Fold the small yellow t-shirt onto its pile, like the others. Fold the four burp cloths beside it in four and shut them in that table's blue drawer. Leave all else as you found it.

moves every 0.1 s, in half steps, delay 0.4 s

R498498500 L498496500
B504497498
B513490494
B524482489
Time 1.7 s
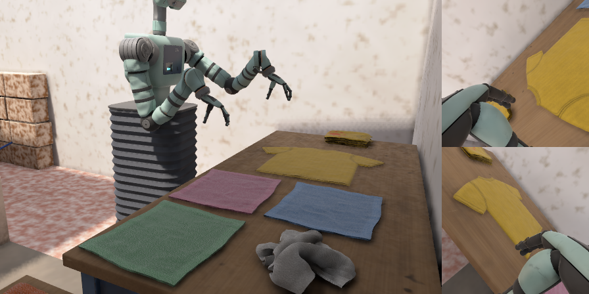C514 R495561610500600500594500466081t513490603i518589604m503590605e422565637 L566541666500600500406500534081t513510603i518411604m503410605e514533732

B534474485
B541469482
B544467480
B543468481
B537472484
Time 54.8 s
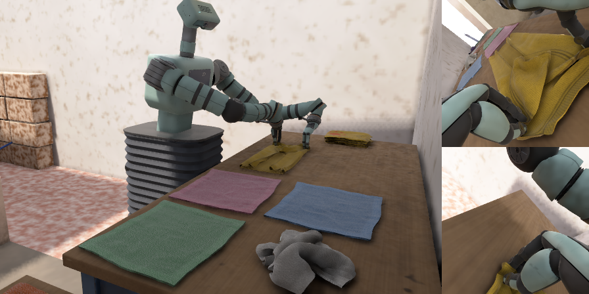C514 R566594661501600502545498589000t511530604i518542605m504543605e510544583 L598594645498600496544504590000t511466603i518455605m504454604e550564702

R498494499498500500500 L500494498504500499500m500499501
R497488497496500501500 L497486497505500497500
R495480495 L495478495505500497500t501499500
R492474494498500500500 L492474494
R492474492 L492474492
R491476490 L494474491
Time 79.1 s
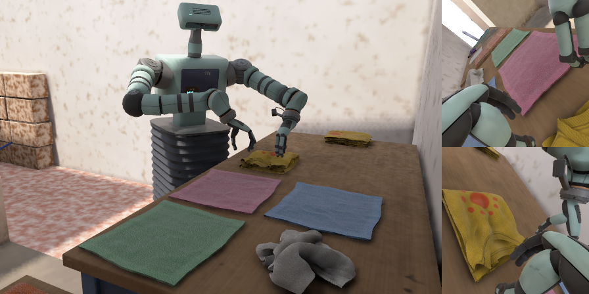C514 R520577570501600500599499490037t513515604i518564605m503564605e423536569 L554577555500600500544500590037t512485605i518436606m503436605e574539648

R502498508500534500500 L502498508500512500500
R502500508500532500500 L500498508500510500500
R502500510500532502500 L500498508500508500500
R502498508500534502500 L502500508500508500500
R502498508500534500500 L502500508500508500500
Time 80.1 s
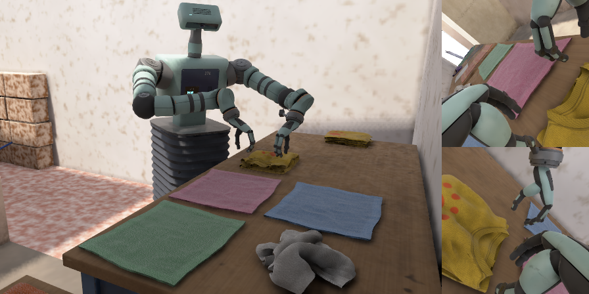C514 R522578573500600500573500432037t513515604i518564605m503564605e432539571 L555578558500600500562500578037t512485605i518436606m503436605e573539648

R502500508500532500500 L500500508500502500500
R501500506500534500500 L500500506500502500500
R502502508500534500500 L500500506
R502504508500532500500 L500502506500502500500
R500506506500532500500 L501504506
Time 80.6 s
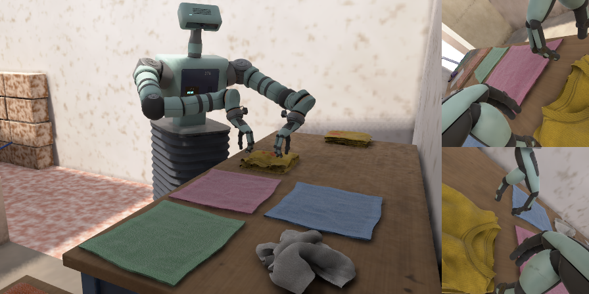C514 R523578575500600500551500414037t513515604i518564605m503564605e439540573 L556579560500600500566500575037t512485605i518436606m503436605e574540649

R500510506500532500500 L500510506
R501516506500532500500 L500516506
R501518506500530500500 L500518506
R500516506500526500500 L500518506
R497514505500520500500 L499514504
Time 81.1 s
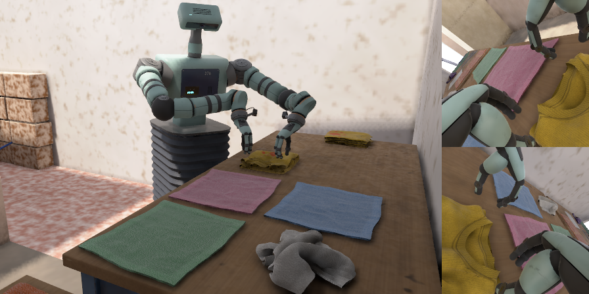C514 R523580576500600500518500402037t513515604i518564605m503564605e448541576 L556580561500600500568500574037t512485605i518436606m503436605e574541649

R497508503500514500500 L499508502
R499502502500508500500 L499502502
hold
hold
hold
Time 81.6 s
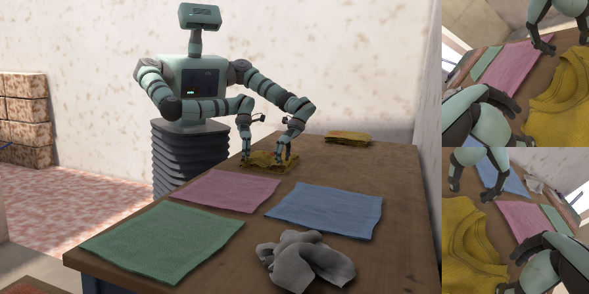C514 R524586577500600500492500400037t513515604i518564605m503564605e454543580 L557586562500600500568500574037t512485605i518436606m503436605e574544651

hold
hold
R494496501 L496496501
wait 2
R496498501
hold
L496498501
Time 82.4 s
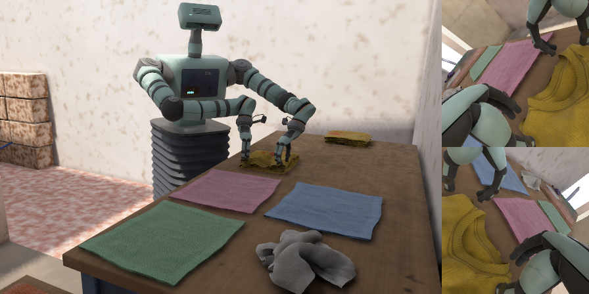C514 R524586577500600500489500401037t513515604i518564605m503564605e454543580 L557586562500600500568500574037t512485605i518436606m503436605e573544651

R498500500 L496502501
R498504500498502500500 L496504501500498500500
R499508502498504500500 L496508501500496500500
R500512502 L494512501498496500500
R500514502498504499500 L494512501498496500500
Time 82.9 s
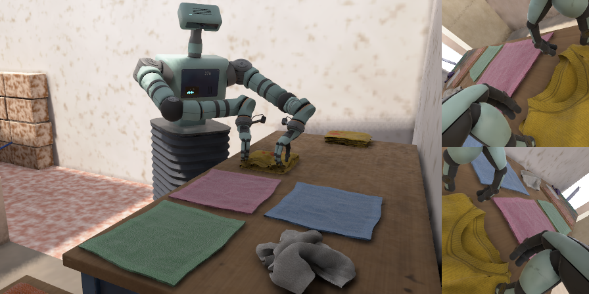C514 R524587577500600500489500401037t513515604i518564605m503564605e454543580 L556586562500600500568500574037t512485605i518436606m503436605e573544651

R499512502498504499500 L496512501500496500500
R499512502500504500500 L494514501500496500500
R500512500498504500500 L494514501498496500500
R500512500498504500500 L497512503
R499510502 L497508503500498500500
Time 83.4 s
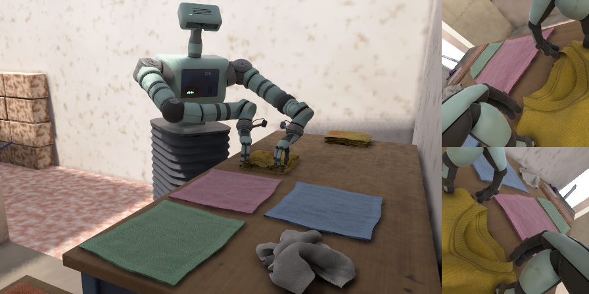C514 R524590577500600499486499401037t513515604i518564605m503564605e455544582 L556590562499600499565501576037t512485605i518436606m503436605e573546651

R499508502500502500500 L496508501500498500500
R498508500 L498510500500498500500t502501500
R498508500
R500508498498500500500
Rt502498500 Lt504500501
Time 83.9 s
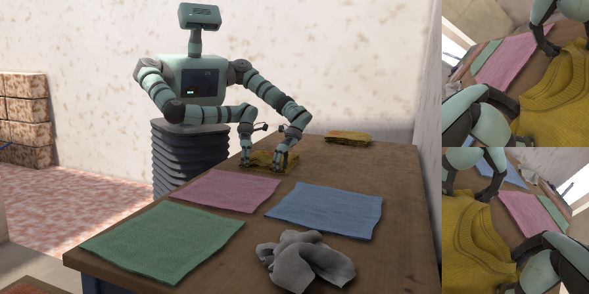C514 R524594577500600498483498402037t512515604i518564605m503564605e456546583 L555593562499600499563502578037t511485604i518436606m503436605e572548652

Rt502498501
Rt502501501i500498500m500498500 Lt503498501i500504500m500503500
Rt502507501i500492500m500492500 Lt502492500i500509500m500509500
R498508500t502511500i500489500m500489500 Lt502488500i500513500m500512500
Rt502511500i500489500m500489500 Lt502488500i500513500m500512500
Rt502500500i500491500m500492500 Lt502491499i500506499m500503499
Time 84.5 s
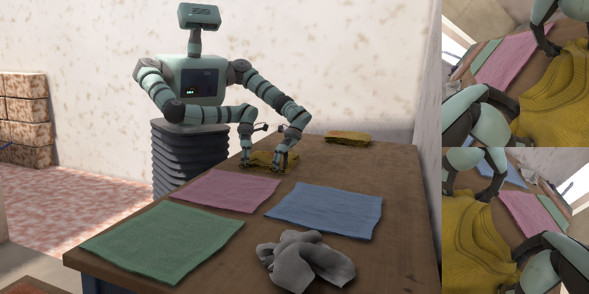C514 R525594577500600498482498402037t511515604i518564605m503564605e456546584 L555594562500600499562501578037t511486604i518436606m503436605e571548651

Rt503516496i499492497m500496498 Lt504474492i499515494m500508497
Rt505531488i499483493m500492496 Lt506461482i498523488m500512494
Rt507541480i499478488m501489494 Lt506461480i498523488m501514494
Rt505532483i499483491 Lt505470482
Ri499482491 Lt505469482
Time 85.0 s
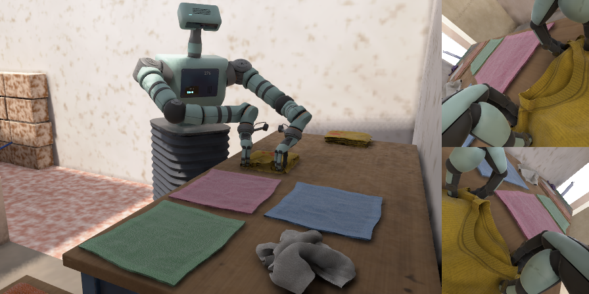C514 R525594578500600498482498402019t511520605i518552605m503552605e457546584 L555594562500600499562501578018t511479605i518450605m503448605e571548651

R496504499t505530483m500491497 Li498521489m500511495
Ri499481490m499490496 Lt505469482
Rt505531482i499480490m499489496 Lt504470483i498521489
Ri499479489m500489495 Lt504472486i499519491m499510496
Ri499478489m501489495 Lt503475488i499517492
Rt505531483i499479490 Lt503477490i499515493m500509497
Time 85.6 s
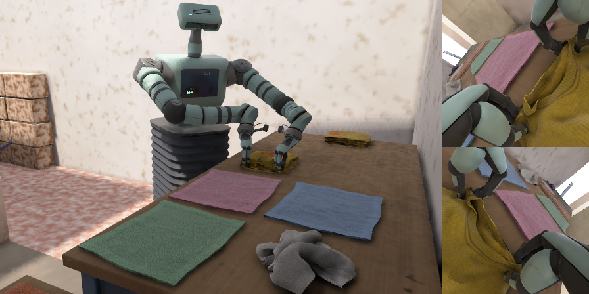C514 R525594577500600497482497402003t513532602i517547603m505548603e457546584 L555594562499600499562502578002t513468602i518455603m505452604e571548652

Rt504529484i499480490m501490496 Lt503480492i500514494m500508497
Rt504528486i499481491 Lt502484495i499511496m501506498
Rt504526488i499483492m502491497 Lt501487496i500509497m500505498
Rt503524489i499484493m501492497 Lt502490497i503507498m500504499
Rt503522491i499486494 Lt501493498i502506498m500504499
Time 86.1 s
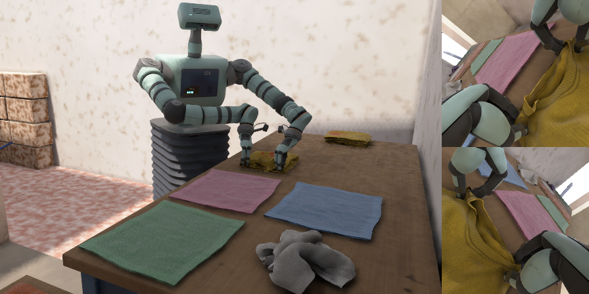C514 R525594577500600497482497402002t513532602i517546604m503547603e457546584 L555594562499600499562502578002t513469603i517456604m503453604e571548652

Rt502519493i497488495m500493497 Lt501495499i500504499m500503499
Rt501516495i496491497m500494498 Lt500496499
Rt501513496i498492497m500495498 Lt500497500i500503499m500502499
R496504501t501509497i500493498m500496499 L499504502t500498500i500502499
R496498501502500500500t501507498i500494498 L499498502t500499500
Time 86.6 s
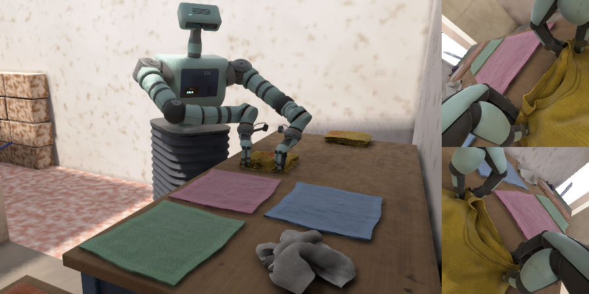C514 R525594577500600497482497402003t514531603i521545604m503547605e456546584 L555594562499600499562502578003t513469604i517455605m503453606e571548652

R496490501504498499500t500505499i499496499m501497499 L500490502501502498500
R497480503t500504499 L500480502
R497474505502496500500t500503499i500497499 L500474506502502500500t500499500
R498470507i500498499m500498499 L498470509i500502500
R500470508500498500500t500503499 L498470509500502500500
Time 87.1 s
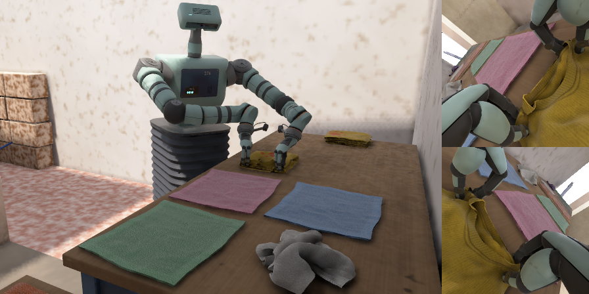C514 R525593577500600498482498402003t513531604i518547605m503547605e456546583 L555593562499600499562502578004t512470604i517454606m503452606e572548652

R502472508500496500500t500503500i500499500m500499500 L502472508m500501500
R502474510i500498500 L502474510500502500500
R501474510500498502500t500504499e509474494 L502474510
R501476512500496502500i500497499m500498499e512462489 L503476512m500502499
R503478512m500497499e512456489 L503478512
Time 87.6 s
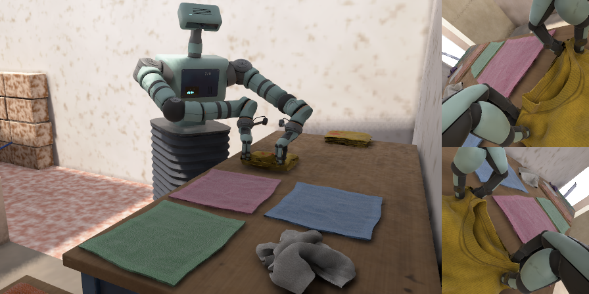C514 R525587578500600500485500401005t513529604i518546605m503547605e456543582 L555587563500600500564500577005t512472605i517455606m503454605e574545652

R502480510t500503499e510458491 L502482510
R500484508e507466494 L500484508m500501500
R499490504e503480497 L500490506
R499494502i500498500 L499494502
hold
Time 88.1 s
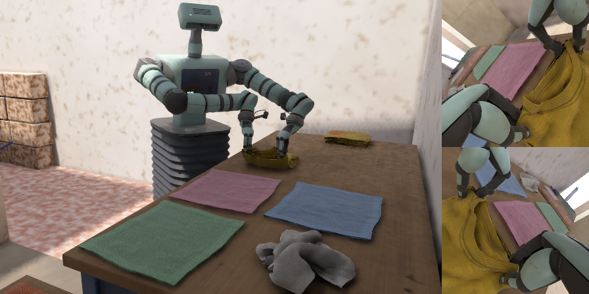C514 R526582580500600500488500401004t513530605i518546606m503547606e459534579 L557582565500600500564500576005t512472605i517455606m503454605e577543654

hold
Rt500503499
hold
R500492506500498500500e506480499 L500492506
R501486512e516444498 L503486512
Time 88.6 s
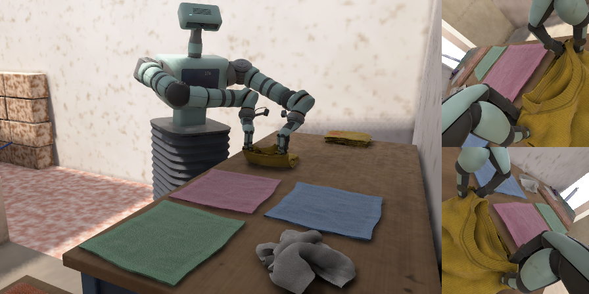C514 R527580581500600500488500401004t513529605i518546606m503546606e460529578 L557579566500600500564500576005t512472605i517455606m503454606e578542655

R504478517e521426501 L507478519
R508468523e525428508 L511470526
R508466525500498500500e522436513 L511466528
R506466523e518446514 L511466528
R506466523502498500500e516460513 L511466526
R508466523502498500500e514466513 L511466526
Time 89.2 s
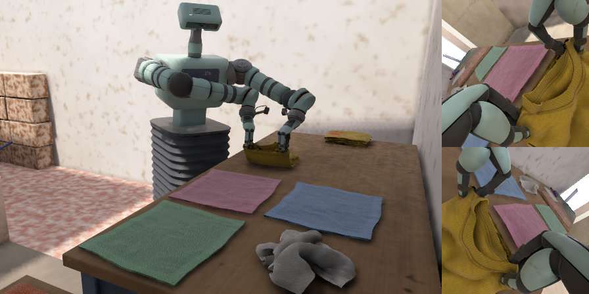C514 R528577583500600500489500401005t513529605i518546606m503546605e463518578 L558577569500600500564500576005t512472605i517455606m503454606e580542657

R507464521500496500500 L511466526
R507464521500496500500 L509466527
R508466523500496500500 L509464529
R508464523500496500500 L511464528500498500500
R508462525500496500500 L511464528500496500500
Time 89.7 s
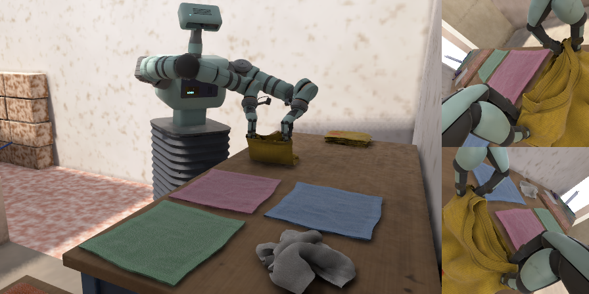C514 R530569590500600500491500400005t513529605i518546606m503546605e468503582 L562568576500600500564500577005t512472605i517455606m503454606e586538664

R510464524500494500500 L510464531502494500500
R509464520500494500500 L509464529502492500500
R507464519500494500500 L509464527500492500500
R503466514500492500500 L508464523500492500500
R500468508500490500500 L507466519500492500500
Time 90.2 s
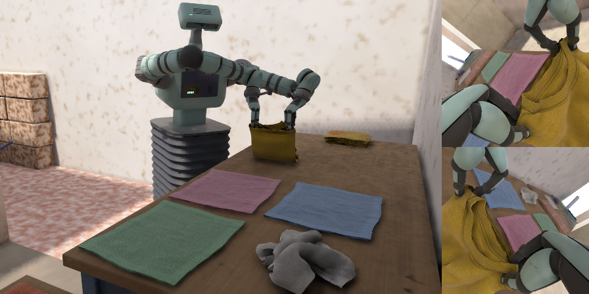C514 R533560595500600500494500400005t513529605i518546606m503546605e471495586 L565560583500600499564500577005t512472605i517455606m503454606e591533670

R497468503500488500500 L504468516500490500500
R496468499500486500500m500499500 L502468516500488500500
R495468495501484498500 L500468516500488500500
R494470493500482498500e481506480 L498470515502486500500
R492470492500480500500e478512477 L495470514502484500500
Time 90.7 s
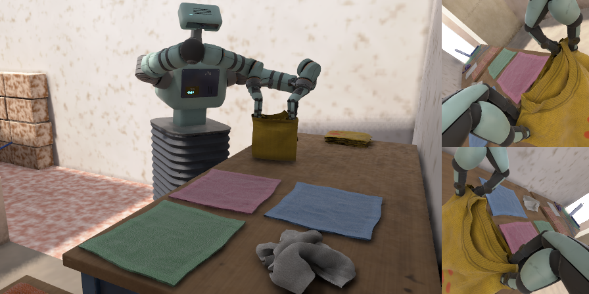C514 R536550600500600500502500400005t513529605i518546606m503546605e472490588 L569550590500600500557500582005t512472605i517455606m503454606e594527677

R491472490500480500500 L495472514500484500500
R491474490500478500500 L495474512500482500500
R491476490500478500500 L494476510500482500500
R491480488500480500500 L492480508500484500500
R491484488500480500500 L491482506500484500500
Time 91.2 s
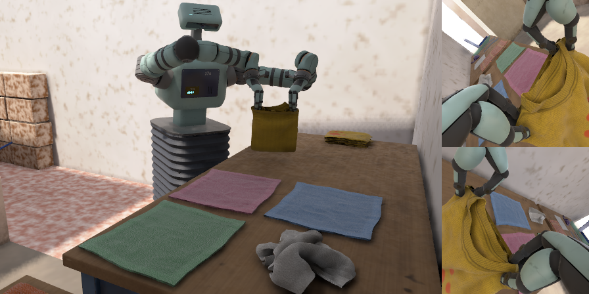C514 R535542599500600500519500402005t513529605i518546606m503546606e467489584 L570543594500600500546500589005t512472605i517455606m503454606e596521681

R491486488500480500500 L489484505500484500500
R490486486500480500500 L489486505500484500500
R490486484500480500500 L489486505500484500500
R490486484500482498500 L486486503500484500500
R489488482500482498500e477534481 L484486502500484500500
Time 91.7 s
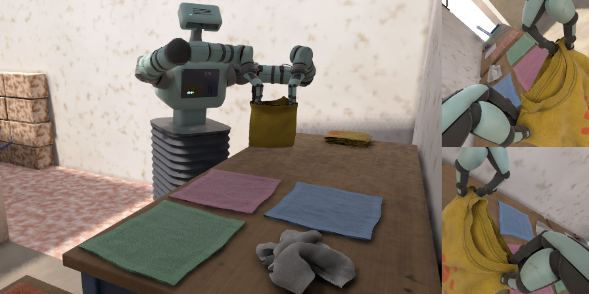C514 R534537596500600500536500407004t513529605i518546606m503546606e460492578 L569538596500600500532500595005t512472605i517455606m503454606e597516684

R487488481500480500500e477534483 L482486502500484500500
R486490479500480500500 L484488502500484500500t501497499
R488490478500482500500 L482490501500484500500
R488490478500482500500 L480492501500482500500
R488492476500480500500 L479490499500482500500
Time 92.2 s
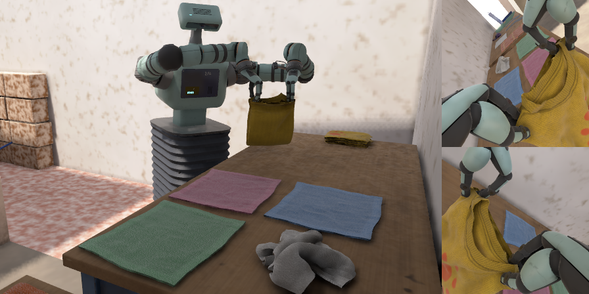C514 R532534591500600500555500416004t513529605i518546606m503546606e453498573 L566534597500600500515500599005t512472605i517455606m503454606e598513684

R486494477500482500500 L481492497500484500500
R487494481500484498500 L479494497500486500500
R490496484500488498500 L483496498500490500500
R491498488500490500500 L485496500500492500500
R494496493 L490496501
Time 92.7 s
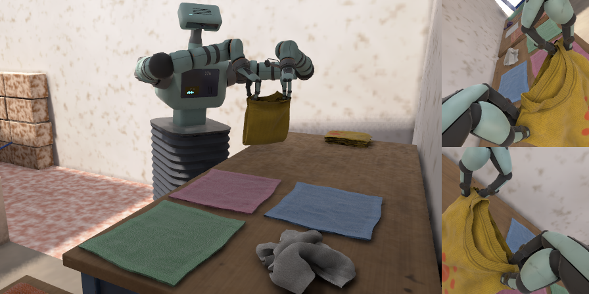C514 R529532584500600500570500428004t513529605i518546606m503546606e446504569 L561532597500600500498500600004t512471605i517455606m503454606e597509682

hold
hold
hold
hold
hold
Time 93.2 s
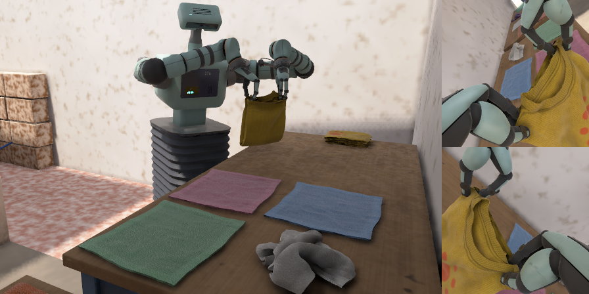C514 R527532580500600500577500436004t513529605i518546606m503546606e441508568 L557532596500600500489500599004t512471605i517455606m503454606e596507679

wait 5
L498496500500498498500
hold
L496498501500500500500
hold
hold
L499496502
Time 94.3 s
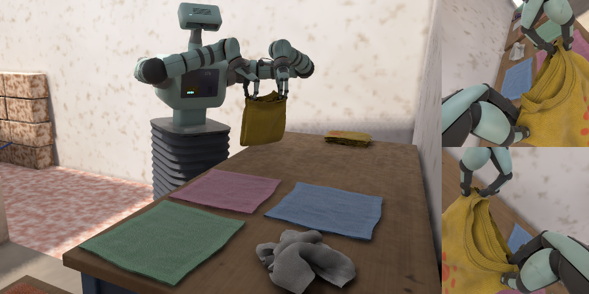C514 R527532580500600500577500436004t513529605i518546606m503546606e441508568 L558532596500600500488500599004t512471605i517455606m503454606e596507679

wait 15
B500502501
B498508508
B496518519
B494528530
B491538540
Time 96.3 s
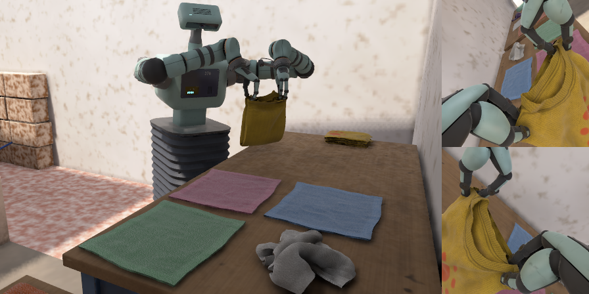C514 R527532580500600500577500436004t513529605i518546606m503546606e441508568 L558532596500600500488500599004t512471605i517455606m503454606e596507679

B488547548
B487553555
B485558561
B484561565
B483563566
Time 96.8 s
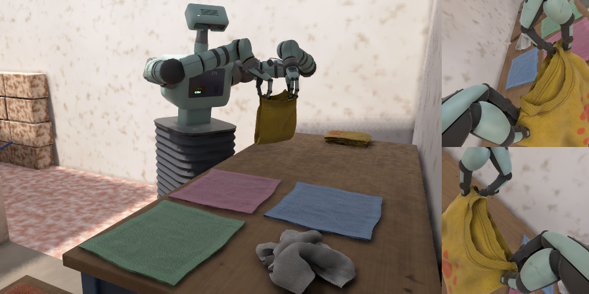C514 R540532590501600500581500442004t513529605i518546606m503546606e461508575 L570532609500600500481500598004t512471605i518455606m503454606e605507699

B483563566
B484561565
B485557561
B487552554
B489545547
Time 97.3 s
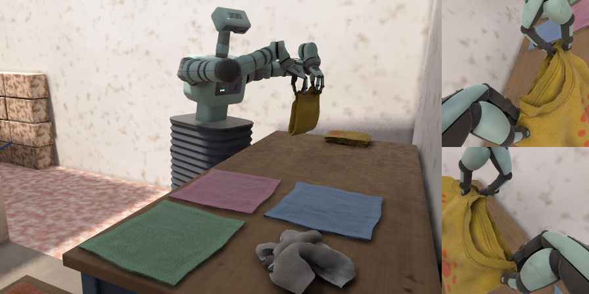C514 R587532640500600500593500464004t513529605i518546606m503546606e510508602 L611532666500600500457500590004t512471605i518455606m503454606e621507757

B491536539
B494527528
B496517517
R496498493 B498507507
hold
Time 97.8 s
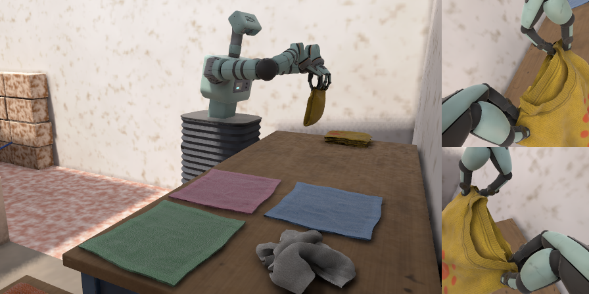C514 R616532693500600500599500486004t513529605i518546606m503546606e548508637 L633532723500600500438500579004t512471605i518455606m503454606e623507812

hold
hold
hold
hold
hold
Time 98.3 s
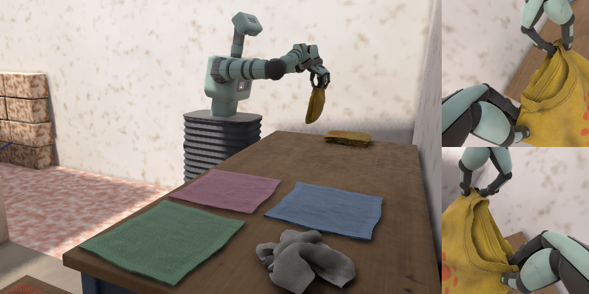C514 R621532707500600500600500491004t513529605i518546606m503546606e557508648 L636532738500600500434500575004t512471605i518455606m503454606e621507827

hold
hold
hold
hold
hold
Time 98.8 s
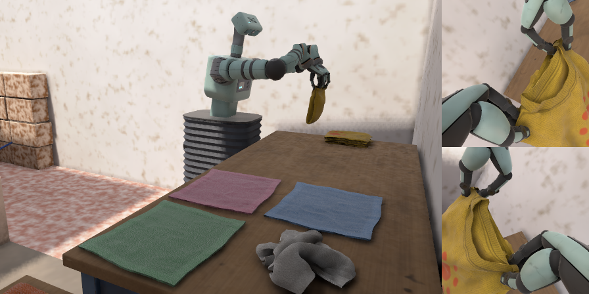C514 R621532707500600500600500491004t513529605i518546606m503546606e557508648 L637532738500600500434500575004t512471605i518455606m503454606e621507828

hold
hold
hold
hold
R498496492 L498496492
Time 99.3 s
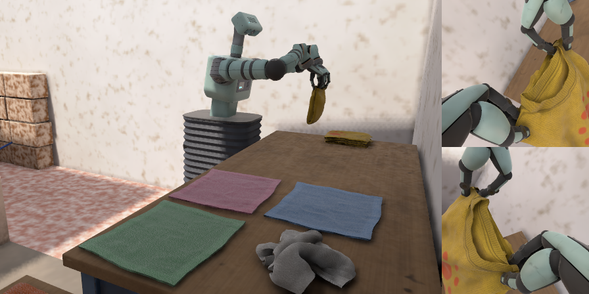C514 R621532706500600500600500491004t513529605i518546606m503546606e557508648 L636532738500600500434500575004t512471605i518455606m503454606e621507828

R500496485 L500496484
R502498477 L500498477
R503498472 L503498472
R503498470 L505496470
R505498470500498500500 L503496472
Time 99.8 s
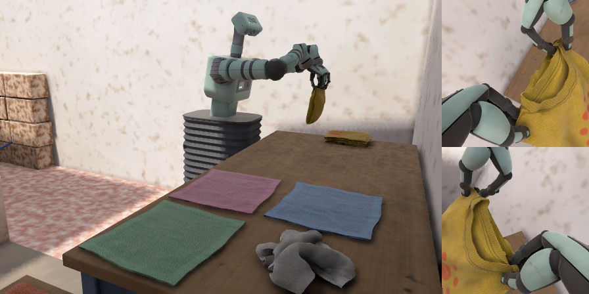C514 R621532706500600500600500491004t513529605i518546606m503546606e557508648 L637532737500600500434500575004t512471605i518455606m503454606e621507827

R506498474 L503498472
R506496474 L506498474
R506498474 L506498476
R508498475 L506498476
R509498477 L508498475
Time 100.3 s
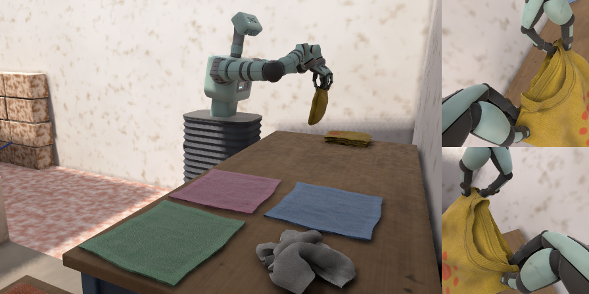C514 R622532699500600500600500492004t513529605i518546606m503546606e554510644 L638532730500600500434500575004t512471605i518455606m503454606e624508820

R509498477 L509498477
R511500477 L509498479
R511500479 L511498479500498500500
R511498479 L511500479
R512498481 L512500481
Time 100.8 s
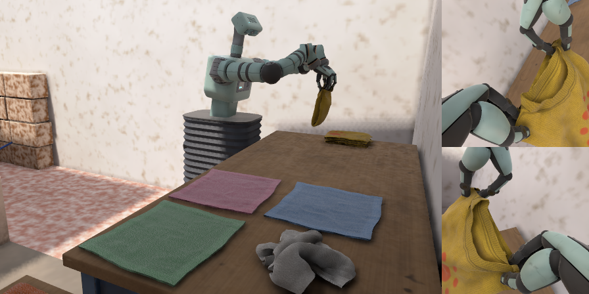C514 R625532692500600500600500492004t513529605i518546606m503546606e552512642 L640533724500600500434500575004t512471605i518455606m503454606e625509812

R512502481 L512500481
R514506480 L514504480
R515508480 L515508480
R516510482 L516510482500500498500
R513512486 L513512486
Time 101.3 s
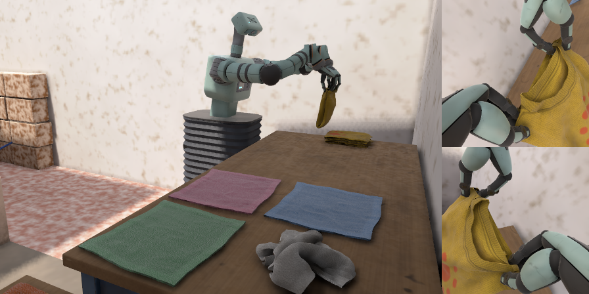C514 R629533685500600500600500492004t513529605i518546606m503546606e551513641 L644533717499600501433499574004t512471605i518455606m503454606e626509806

R510514491 L510514491
R507518496 L507518494
R505522497 L505522497
R505522497 L506524499
R505522497 L506522499
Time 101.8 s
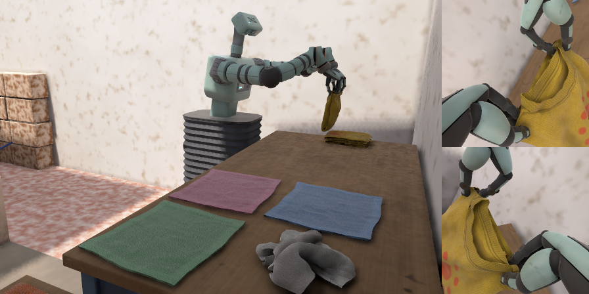C514 R633536680500600500600500492004t513529605i518546606m503546606e552516642 L649536712500600500433500575004t512471605i518455606m503454606e626512801

R507522496500500498500 L507520496498500499500
R509520496 L509520496
R511518495499500496500 L511520495498500499500
R511518493 L513520495497500497500
R511518493501500496500 L511518495
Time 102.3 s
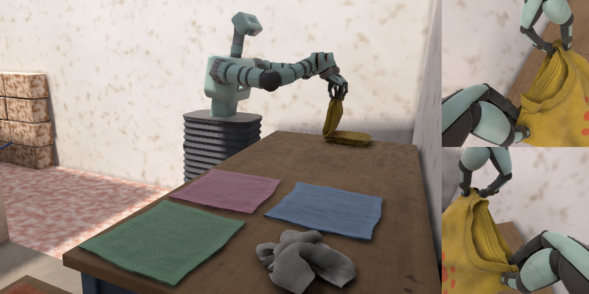C514 R636543679500600500600500492004t513529605i518546606m503546606e552520643 L652543710500600500433500574004t512471605i518455606m503454606e626516800

R511518493 L511518493497500497500
R511518495499500496500 L513518493
R513520495499500496500 L513518495
R513520493 L511518495498498499500
R511518493500500498500 L511518493
